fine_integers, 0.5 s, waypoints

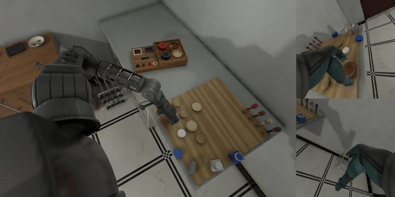R 368 -465 929, 0 0 -100, 100 0 0, 96, tips 15 -12 123, 21 106 124, 4 106 125, -13 107 122. L 336 237 810, 0 0 -100, -65 76 0, 71, tips 15 -3 124, 24 -90 126, 6 -90 125, -10 -40 66. Base. Head 72 64. Camera 179 59 1501, 14 42 -90, 95 -31 0
36768,-46494,92857,-22209,-22220,-5,9600,1496,-1206,12306,2112,10571,12422,397,10637,12531,-1252,10674,12161,33629,23652,81032,10789,-29471,34,7138,1511,-345,12447,2353,-8962,12552,637,-9005,12531,-976,-3975,6634,0,0,0,12551,11174

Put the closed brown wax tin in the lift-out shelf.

36745,-46524,92846,-22209,-22222,0,9600,1492,-1200,12307,2112,10562,12425,393,10631,12533,-1256,10666,12164,33734,23634,79009,10836,-29600,204,7130,1519,-384,12448,2350,-8982,12551,632,-9025,12533,-974,-3976,6645,23,2,0,12533,11174
